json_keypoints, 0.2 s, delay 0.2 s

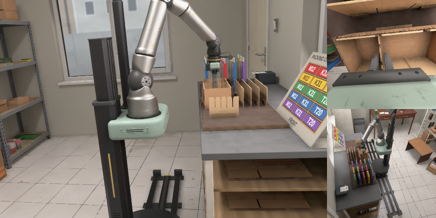R 389 260 961, 0 0 -100, 0 -100 0, 16. Base. Camera 298 -1296 1251, -12 96 -25, 99 11 -7
{"arm": {"points": [389.0, 259.7, 1081.2, 388.8, 277.5, 961.2, 388.6, 241.8, 961.2]}, "base": [0.0, 0.0, 0.000]}

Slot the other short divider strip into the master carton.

{"arm": {"points": [389.1, 259.9, 1093.5, 388.7, 277.7, 973.5, 388.6, 242.0, 973.5]}}
